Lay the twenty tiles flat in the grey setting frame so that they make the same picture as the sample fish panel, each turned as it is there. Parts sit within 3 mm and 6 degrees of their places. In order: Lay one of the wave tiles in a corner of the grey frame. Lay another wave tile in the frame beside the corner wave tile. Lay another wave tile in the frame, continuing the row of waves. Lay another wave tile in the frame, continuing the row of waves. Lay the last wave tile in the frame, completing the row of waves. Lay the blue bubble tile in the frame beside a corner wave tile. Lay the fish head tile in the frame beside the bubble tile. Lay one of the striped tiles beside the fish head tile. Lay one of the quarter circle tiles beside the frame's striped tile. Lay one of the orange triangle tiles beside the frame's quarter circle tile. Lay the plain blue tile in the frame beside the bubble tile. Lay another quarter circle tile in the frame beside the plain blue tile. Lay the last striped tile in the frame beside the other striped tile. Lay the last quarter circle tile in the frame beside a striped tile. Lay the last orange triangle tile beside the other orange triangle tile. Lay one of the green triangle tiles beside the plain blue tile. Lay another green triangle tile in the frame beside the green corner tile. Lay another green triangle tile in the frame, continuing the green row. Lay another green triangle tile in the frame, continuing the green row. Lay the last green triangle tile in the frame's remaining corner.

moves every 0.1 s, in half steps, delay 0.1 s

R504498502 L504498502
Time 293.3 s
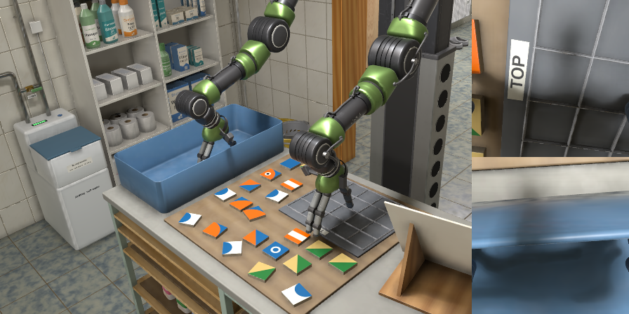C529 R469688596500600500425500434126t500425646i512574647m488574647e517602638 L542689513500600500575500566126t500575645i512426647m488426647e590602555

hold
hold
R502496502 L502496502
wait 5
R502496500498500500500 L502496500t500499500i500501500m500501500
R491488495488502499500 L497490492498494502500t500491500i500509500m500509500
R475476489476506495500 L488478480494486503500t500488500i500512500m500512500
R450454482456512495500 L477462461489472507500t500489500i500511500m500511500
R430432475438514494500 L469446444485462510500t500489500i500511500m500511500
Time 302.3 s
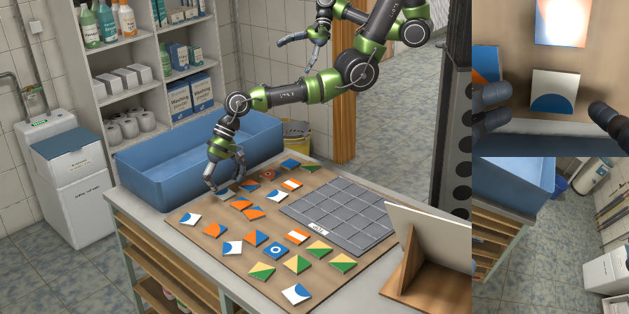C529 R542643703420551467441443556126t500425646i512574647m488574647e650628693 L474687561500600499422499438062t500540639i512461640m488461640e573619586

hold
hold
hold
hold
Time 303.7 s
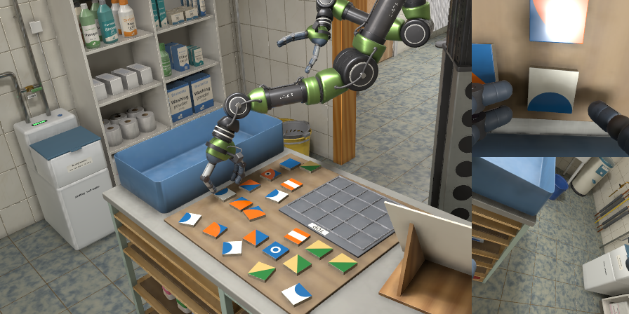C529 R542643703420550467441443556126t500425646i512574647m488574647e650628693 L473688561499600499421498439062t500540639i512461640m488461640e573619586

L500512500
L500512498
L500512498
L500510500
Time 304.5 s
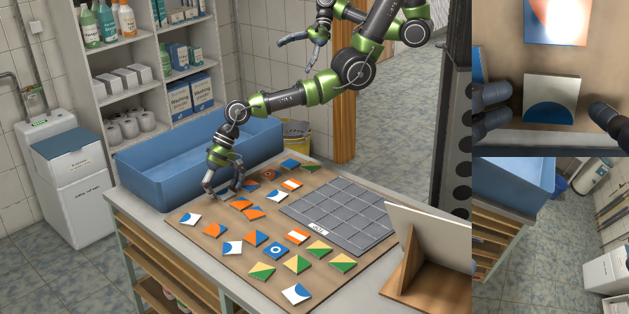C529 R542643703420550467441443556126t500425646i512574647m488574647e651628693 L473693561499600499421498439062t500540639i512461640m488461640e571618586

L502512500
L502512500
L502512500
L502498500
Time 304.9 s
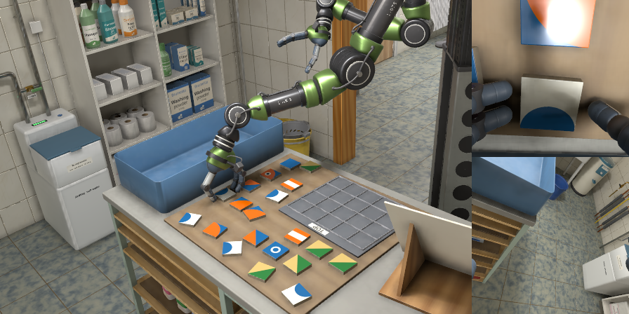C529 R542643703420550467441443556126t500425646i512574647m488574647e651628693 L473695561499600499421498439062t500540639i512461640m488461639e570617585

Li500500501m500500501
hold
hold
hold
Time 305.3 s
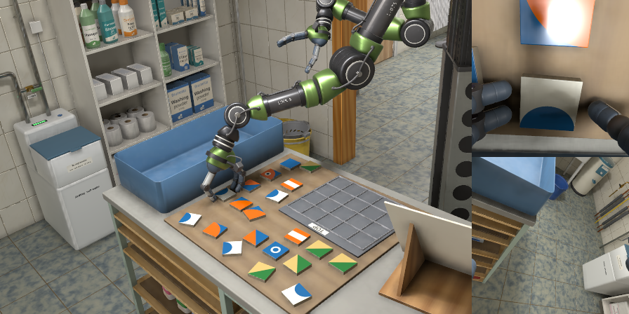C529 R542643703420550467441443556126t500425646i512574647m488574647e650628693 L473695561499600499421499439062t500540639i512460640m488460640e570617585

hold
L504500502500500502500t500497497i500503497m500503497
L506502503t500489491i500511491m500511491
L506504503500502502500t500488491i500512491m500512491
L504504500t500490494i500510494m500510494
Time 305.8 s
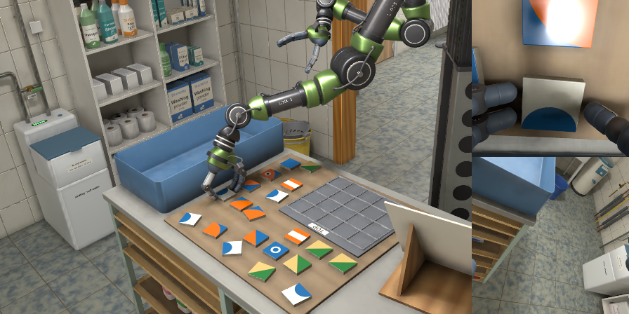C529 R542643703420550467441443556126t500425646i512574647m488574647e650628693 L473695561498600499421498439048t500533633i512468635m488468634e571618586

L502504500t500492498i500508498m500508498
L502500500i500501499m500501499
L502498500t500500499i500501499m500501499
L502492500t500497498i500503499m500503499
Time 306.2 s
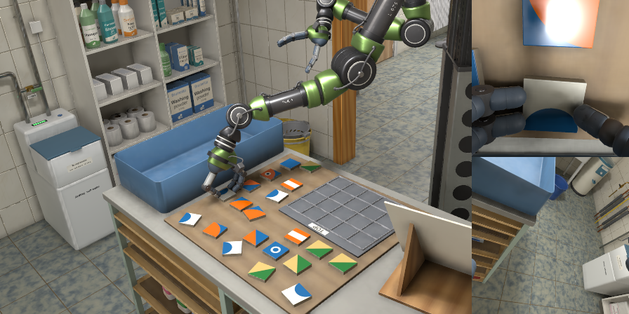C529 R542643703420550467441443556126t500425646i512574647m488574647e650628693 L473696561498600499421497439036t500526630i512473631m488473631e571618586

L502484500t500496497i500504498m500504498
L502472498500496500500t500495498i500504499m500504499
L503464492500484500500t500494497i500505498m500505498
L504458482500466500500t500493497
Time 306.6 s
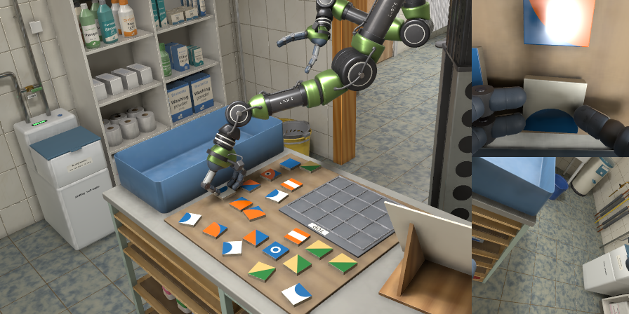C529 R542643703420550467441443556126t500425646i512574647m488574647e650628693 L473693561498600499421498438036t500527629i512474631m488474631e572618586

L506458466500436500500m500506498
L510462453500410500500
L515470439500388500500
L520478432500376500500
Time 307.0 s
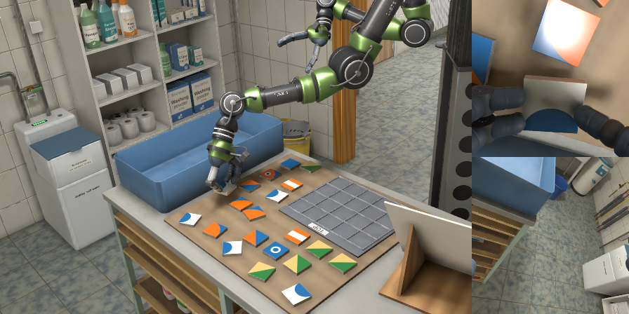C529 R542643703420550467441443556126t500425646i512574647m488574647e651628693 L474686555498600499451498413036t500527629i512474631m488474631e569617585

L527484425500370500500
L532490421500368498500
L540494420500366498500
L546494419500366500500
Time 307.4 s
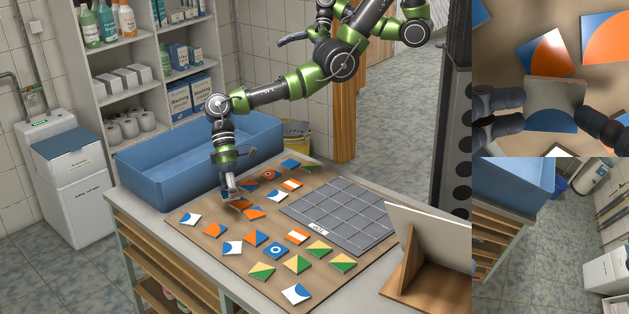C529 R542643703420550467441443556126t500425646i512574647m488574647e651628693 L478685542499600499526499403036t500527629i512474631m488474631e558609580

L552496418500368504500
L557496416499368508500
L565496417499368510500
L573494416501368510500
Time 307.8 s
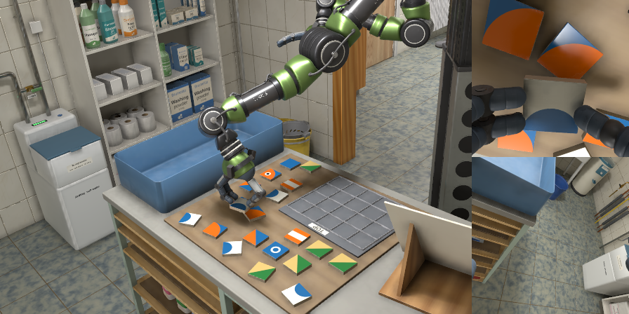C529 R542643703420550467441443556126t500425646i512574647m488574647e651628693 L486685528496600497588502452036t500527629i512474631m488474631e549597568

L583496417503370510500
L587496418504372513500
L588498422501376522500
L586498424498382530500
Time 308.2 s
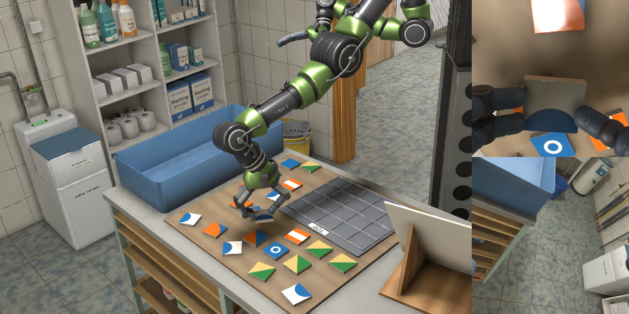C529 R542643703420550467441442556126t500425646i512574647m488574647e651628693 L500684513492600494595509528036t500527629i512474631m488474631e554597556

L597498429498382532500
L609496431505378527500
L626498439512374520500
L638500446518372514500
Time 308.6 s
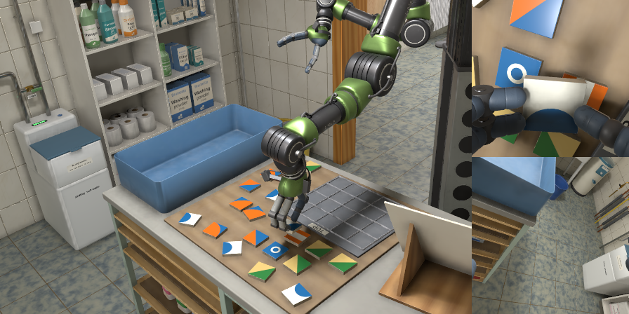C529 R542643703420550467441443556126t500425646i512574647m488574647e650628693 L516684500483597485550522584036t500527629i512474631m488474631e575611554

L648504462526374505500
L652506474532376498500
L642516491533390490500
L623526503532408486500
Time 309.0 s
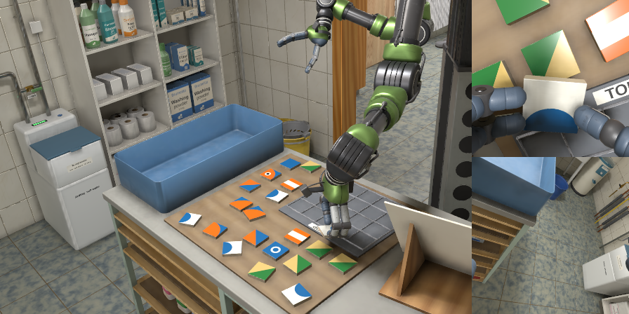C529 R542643703420550467441442556126t500425646i512574647m488574647e650628693 L542685493490599490476508597036t500527629i512474631m488474631e593619556

L588532509524436489500
L558532507513460494500
L530522504504480497500
hold
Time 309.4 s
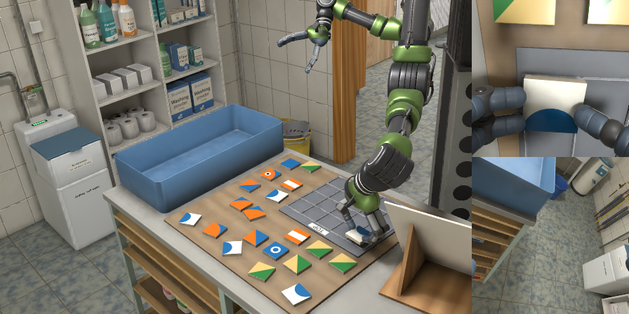C529 R542643703420550467441442556126t500425646i512574647m488574647e650628693 L557691494498600501442498582036t500527629i512474631m488474631e600621557

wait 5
L502496500
hold
hold
hold
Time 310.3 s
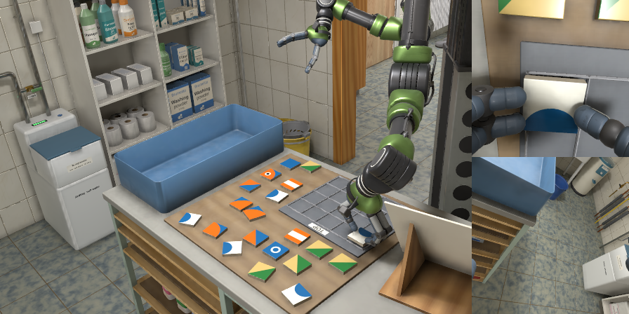C529 R542643703420550467441442556126t500425646i512574647m488574647e650628693 L557692494499600501441498580036t500527629i512474631m488474631e601621558

L503498508
L503500512500498502500
L503506512
L503512508
L503514504500500500500
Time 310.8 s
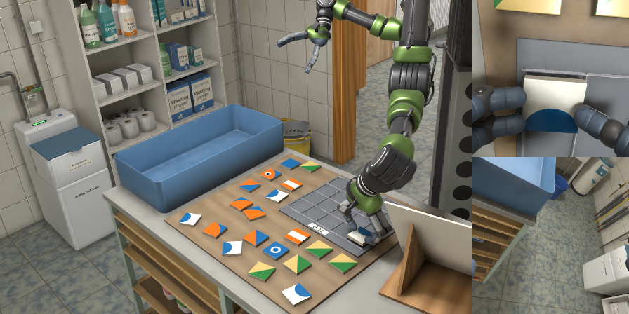C529 R542643703420550467441442556126t500425646i512574647m488574647e650628693 L557692495498600501440498580036t500527629i512474631m488474631e602622559

L502514502
L502508500
hold
hold
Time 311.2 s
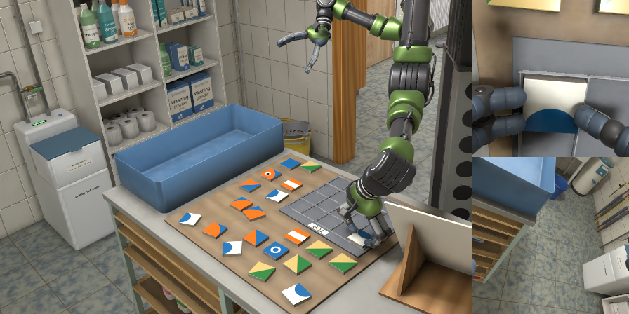C529 R542643703420550467441442556126t500425646i512574647m488574647e650628693 L558694495498600501440498580036t500527629i512474631m488474631e601622559

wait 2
L502500502t500496498i500503499m500503499
L502498502t500499500i500501500m500501500
L502496502t500502500i500498500m500498500
L502492502t500503500i500497500m500497500
L502486502t500505500i500495500m500495500
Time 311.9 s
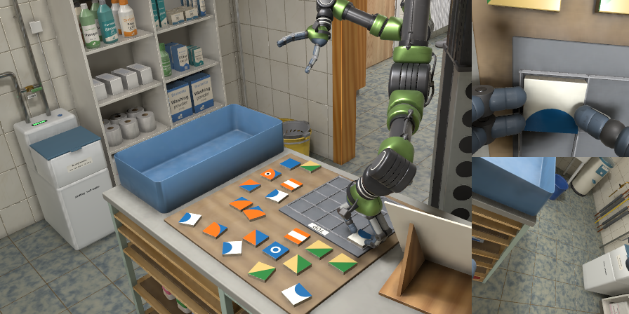C529 R542643703420550467441442556126t500425646i512574647m488574647e650628693 L558694495498600501440498580036t500527629i512474631m488474631e602622559

L500480500500502500500t500511509i500489509m500489509
L490472499498510502500
L474464497492522503500t500507508i500493507m500493507
L442458495481548510500t500503503
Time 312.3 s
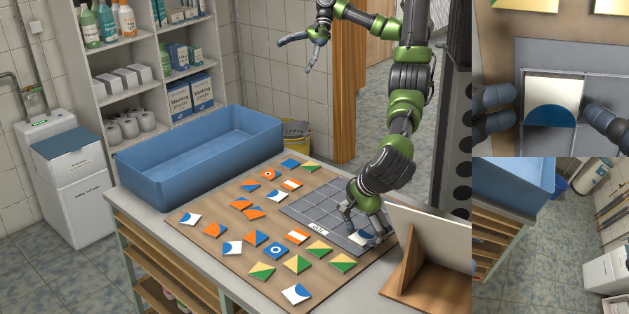C529 R542643703420550467441442556126t500425646i512574647m488574647e650628693 L557692495498600501441498581057t500537636i512463638m488463638e601622559

L410456493468574514500
L380462495464600512500
L361472501467614506500
L350482508478620495500
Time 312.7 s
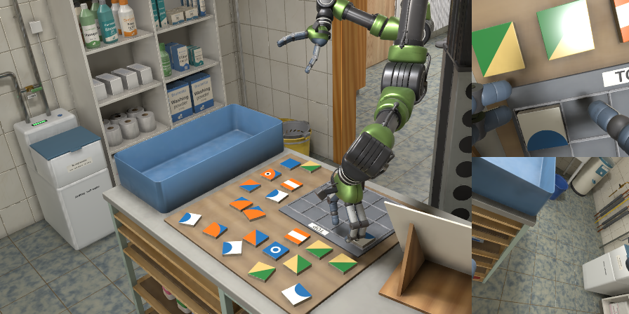C529 R542643703420550467441442556126t500425646i512574647m488574647e650628693 L543685494490599488476509597062t500540639i512461640m488461640e596621558

L349486514488622484500
L356480521493618479500
L366470526494614479500
L371462535488616484500
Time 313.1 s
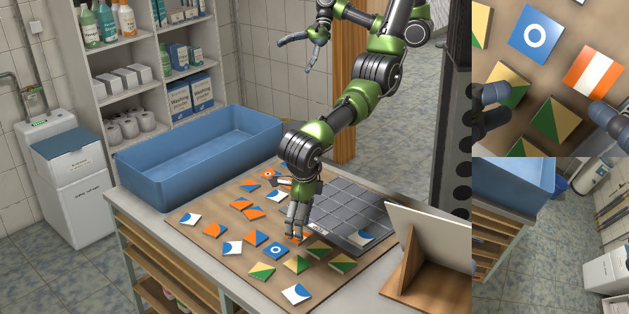C529 R542643703420550467441442556126t500425646i512574647m488574647e650628693 L517682495486598487547518586062t500540639i512461640m488461640e575608549

L374458543479620493500
L375460551474624497500
L378460556472626497500
L384458558473626493500
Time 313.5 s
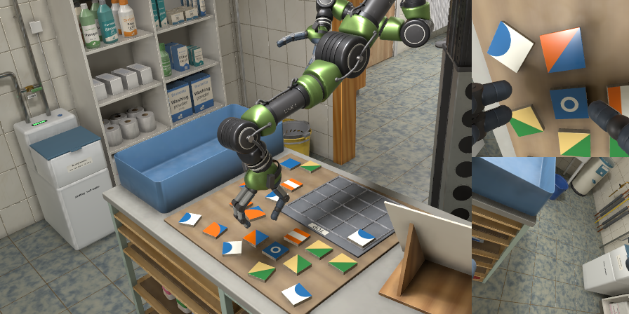C529 R542643703420550467441442556126t500425646i512574647m488574647e650628693 L494676501484598487593520532062t500540639i512461640m488461640e555594551

L390460561475626489500
L398460562476626485500
L403460565478626483500
L415460568480626479500
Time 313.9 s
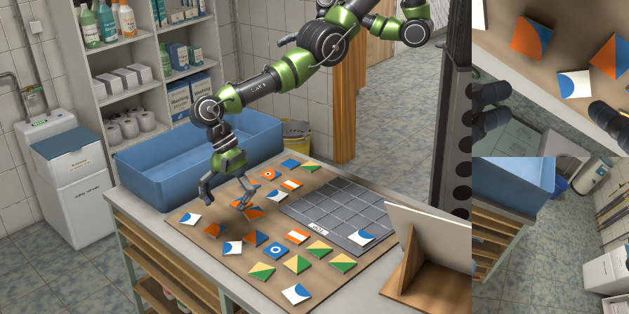C529 R542643703420550467441443556126t500425646i512574647m488574647e651628693 L473670511479597487589513456062t500540639i512461640m488461640e545589561

L423460569485626478500
L431460570489626474500
L439462569493624471500
L450464562497614471500
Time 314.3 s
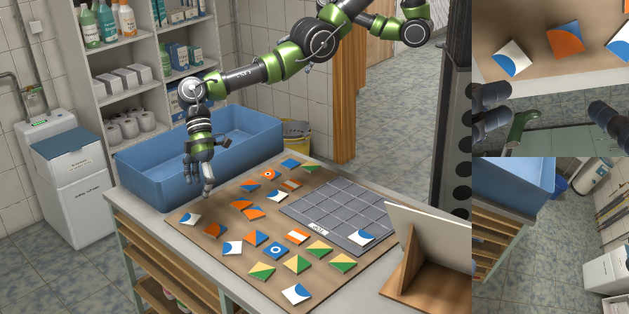C529 R542643703420550467441443556126t500425646i512574647m488574647e651628693 L459663523485599492534498406062t500540639i512461640m488461640e542590570

L461468554501600476500
L475474541502578484500
L484480528501554492500
L496490518500530496500
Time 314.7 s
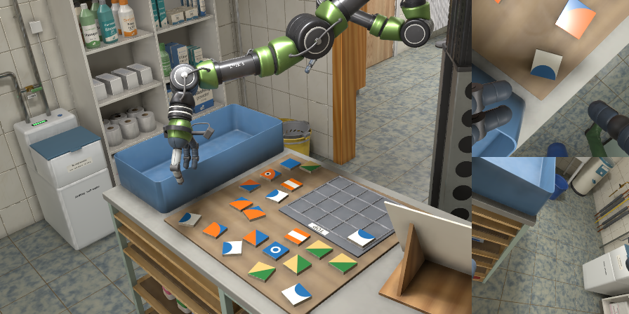C529 R542643703420550467441443556126t500425646i512574647m488574647e651628693 L451658533497600498471497404062t500540639i512461640m488461640e540589573

L501494508500514500500
hold
hold
hold
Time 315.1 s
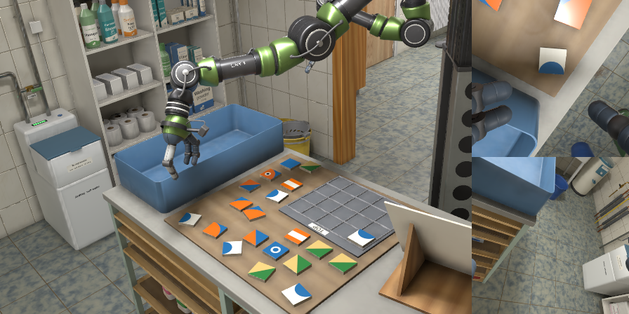C529 R542643703420550467441442556126t500425646i512574647m488574647e651628693 L450657535499600498458497409062t500540639i512461640m488461640e542590574

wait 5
R502502500 L504498502
R502510500e498510502 L504508502e496506500
R504524502e498526502 L504522502e496520500
R504540502e498542502 L504538502e496536500
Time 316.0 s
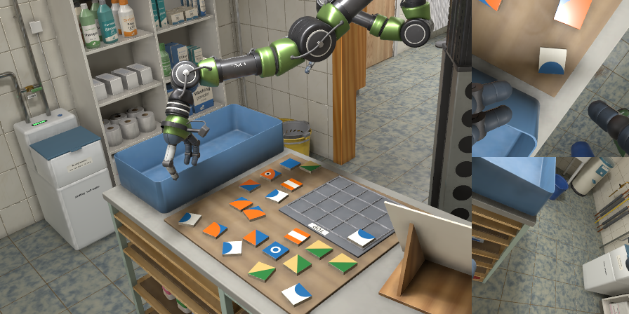C529 R542643703420550467441442556126t500425646i512574647m488574647e651628693 L450657535498600498458497409062t500540639i512461640m488461640e542591574

R502552502e498550500 L504552500e496542500
R502558500e500550500 L504558500e494542499
R502556500e500550500 L504554500e494542499
R504552500e500550500 L504548500500500500500e496542500
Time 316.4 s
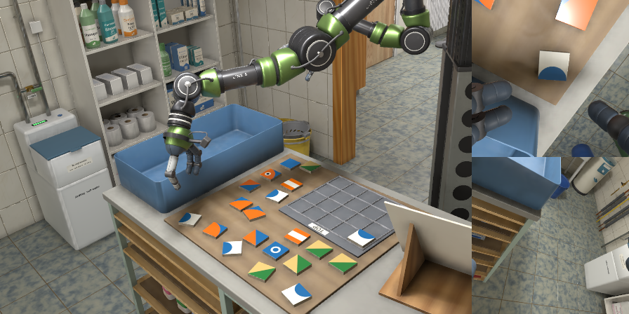C529 R542652703420550467441443556126t500425646i512574647m488574647e651635693 L450666535499600498458498409062t500540639i512461640m488461640e542598574

R504550502e498550502 L504546502e496544500
R502546502e496550501 L504544502e496546500
R502546502e496552503 L502544502e496546500
R502548500e496552501 L502548502e496548500
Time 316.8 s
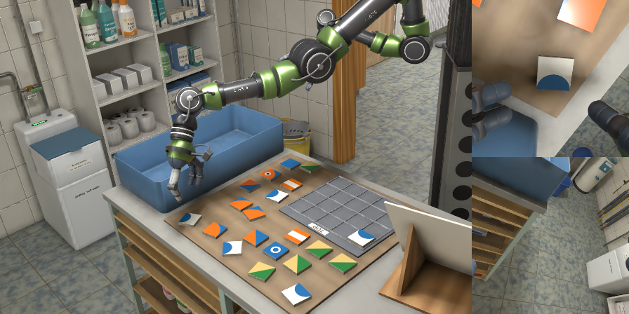C529 R542661703420550467441443556126t500425646i512574647m488574647e651644693 L450675535499600498458498409062t500540639i512461640m488461640e541606574

R502550500e498554502 L504550500e496548500
R502550500e498552502 L504548500e498548500
R502550502e498552502 L504548500e498548500
R504548502e496552501 L504544502e498548500
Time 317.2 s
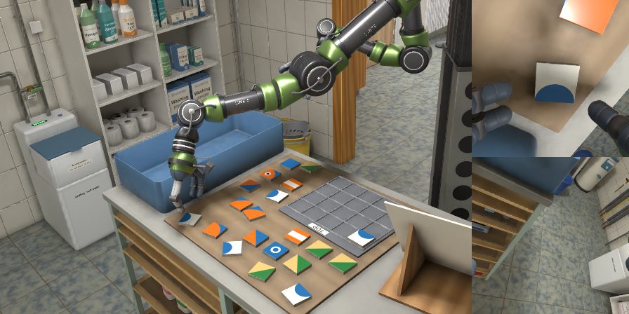C529 R542670703420550467441443556126t500425646i512574647m488574647e651653693 L450684535499600498458498409062t500540639i512461640m488461640e541615574

R504538502e494552503 L504538502e498550500
R502524502e494540503 L502522502e500538500
hold
hold
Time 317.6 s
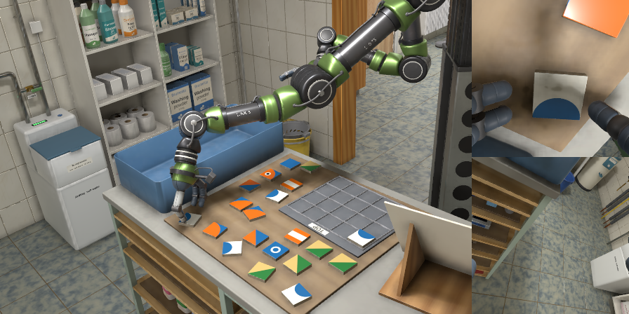C529 R542677703420550467441442556126t500425646i512574647m488574647e651661693 L450691535499600498458498409062t500540639i512461640m488461640e542624574

L504498500
hold
hold
hold
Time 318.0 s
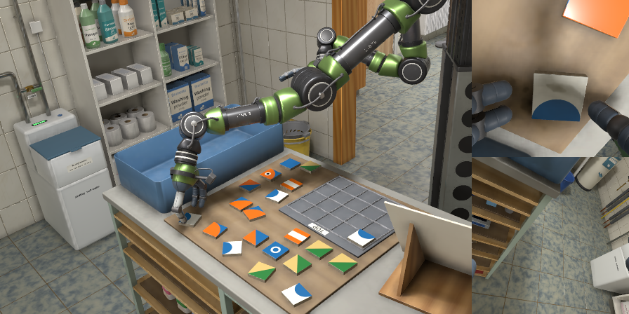C529 R542677703420550467441442556126t500425646i512574647m488574647e650662693 L450691535499600498458498409062t500540639i512461640m488461640e542625574

R502500500 L500500498
L499500494500498500500
L497500492
L499500492
L500500496
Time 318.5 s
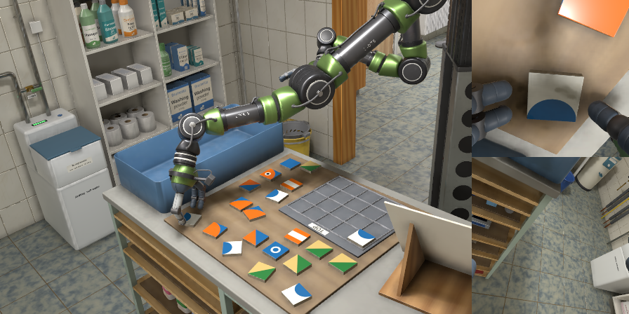C529 R542677703420550467441443556126t500425646i512574647m488574647e650662693 L450692534499600498459498409062t500540639i512461640m488461640e541623573

L502498498500500500500
hold
hold
L502514502t500496494i500504494m500504494
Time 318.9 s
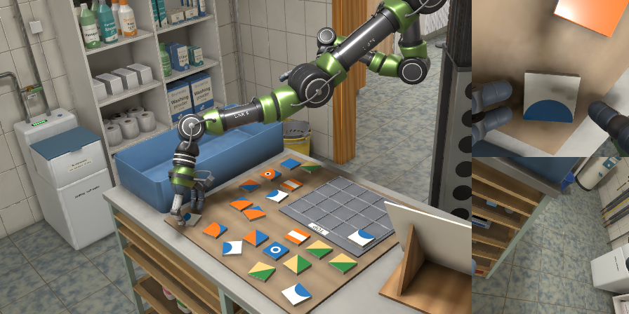C529 R542677703420550467441443556126t500425646i512574647m488574647e650662693 L449692534499600498459498409062t500540639i512461640m488461640e540622573

L502528502t500488491i500512491m500512491
L504528502t500488492i500512492m500512492
Lt500490496i500510496m500510496
Lt500492498i500507498m500507498
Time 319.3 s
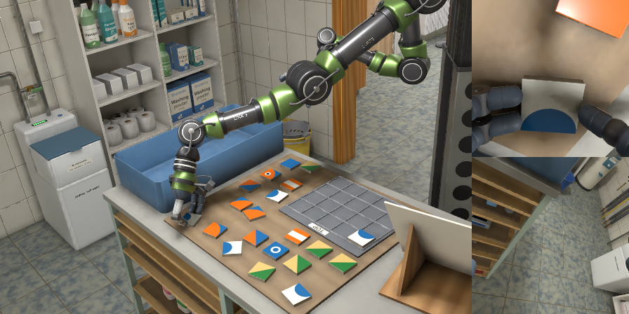C529 R542677703420550467441443556126t500425646i512574647m488574647e651662693 L449696534499600498459498409040t500529631i512472632m488472631e538620572

Lt500497498i500502499m500502499
L504498500t500497498i500502499m500502499
L504492500i500502498
L502482500t500494498i500504499m500504499
